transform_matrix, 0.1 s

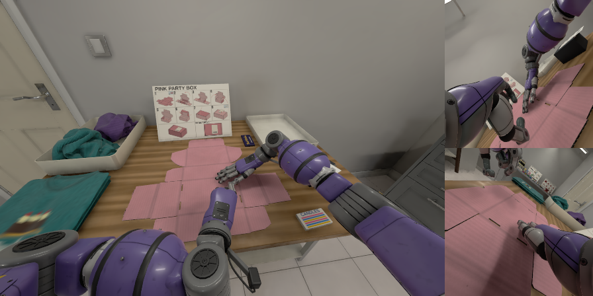R 595 -151 -19, 3 6 -100, 2 100 6, 30, tips 56 104 74, 27 143 96, 4 155 100, -17 145 97. L 448 -52 72, 60 -2 -80, -75 34 -57, 22, tips 17 -22 106, 17 -73 108, 6 -43 75, -10 -40 66. Base. Camera 190 -11 463, 80 -11 -59, -13 -99 0
right matrix: -1.000 0.017 0.027 0.595 0.018 0.998 0.062 -0.151 -0.026 0.062 -0.998 -0.019; gripper: 0.030; thumb: 0.056 0.104 0.074; index: 0.027 0.143 0.096; middle: 0.004 0.155 0.100; ring: -0.017 0.145 0.097
left matrix: -0.287 -0.750 0.596 0.448 -0.940 0.341 -0.024 -0.052 -0.185 -0.567 -0.802 0.072; gripper: 0.022; thumb: 0.017 -0.022 0.106; index: 0.017 -0.073 0.108; middle: 0.006 -0.043 0.075; ring: -0.010 -0.040 0.066
base: 0.000 0.000 0.000

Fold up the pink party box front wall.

right matrix: -1.000 0.001 0.003 0.590 0.000 1.000 -0.030 -0.156 -0.003 -0.030 -1.000 -0.035; gripper: 0.015; index: 0.026 0.142 0.097; middle: 0.010 0.124 0.124; ring: -0.018 0.145 0.097
left matrix: -0.287 -0.750 0.596 0.449 -0.940 0.341 -0.024 -0.052 -0.185 -0.567 -0.803 0.071; thumb: 0.016 -0.022 0.107; middle: 0.006 -0.044 0.075; ring: -0.010 -0.041 0.066
